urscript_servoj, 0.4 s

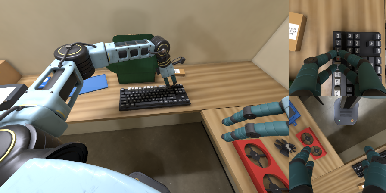R joints 118 51 -72 127 129 -108 -4, 284 -152 1255, 0 0 -100, 0 100 0, 112, tips 19 -66 131, 19 66 131, -19 66 131, -19 -66 131. L joints 91 33 -93 80 -84 66 -103, 590 90 1056, 20 -32 -93, -86 -52 0, 1, tips 19 8 131, 19 -8 130, -19 -9 130, -19 9 130. Torso joints 779. Base. Camera 124 32 1475, 58 27 -77, 42 -91 0
servoj([2.0515, 0.8916, -1.2592, 2.2233, 2.2585, -1.8886, -0.0750]) # right
rq_move(0) # right
set_thumb([0.019, -0.066, 0.131]) # right
set_index([0.019, 0.066, 0.131]) # right
set_middle([-0.019, 0.066, 0.131]) # right
set_ring([-0.019, -0.066, 0.131]) # right
servoj([1.5895, 0.5828, -1.6157, 1.3979, -1.4647, 1.1590, -1.8015]) # left
rq_move(253) # left
set_thumb([0.019, 0.008, 0.131]) # left
set_index([0.019, -0.008, 0.130]) # left
set_middle([-0.019, -0.009, 0.130]) # left
set_ring([-0.019, 0.009, 0.130]) # left
set_torso([0.779])
set_base([0.000, 0.000, 0.0000])

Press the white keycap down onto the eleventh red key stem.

servoj([2.0484, 0.8892, -1.2625, 2.2170, 2.2532, -1.8895, -0.0800]) # right
servoj([1.5696, 0.5684, -1.6214, 1.3756, -1.4721, 1.1417, -1.8112]) # left
rq_move(249) # left
set_thumb([0.019, 0.009, 0.131]) # left
set_index([0.019, -0.010, 0.131]) # left
set_middle([-0.019, -0.009, 0.131]) # left
set_ring([-0.019, 0.010, 0.131]) # left
